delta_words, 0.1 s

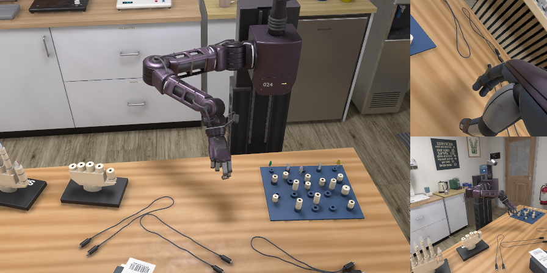R 56 899 926, -2 100 -3, 26 -2 -97, 42, tips 12 12 104, 20 67 105, 6 66 105, -8 34 56, -17 33 50. Base. Camera 1877, 0 63 77, 100 0 0

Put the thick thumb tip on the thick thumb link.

R right 64 near 5 ccw 1 tipright 1 open 1t500500500i500501500m500500500r500500500l500500500 B500500500
